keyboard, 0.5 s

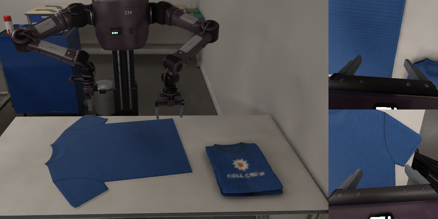R -394 774 1404, 0 100 0, -17 0 99, 110. L 35 763 1261, 0 100 0, 99 0 17, 110. Base. Camera 1753, 1 50 87, 100 -1 0

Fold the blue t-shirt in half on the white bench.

R> f54 L> f53
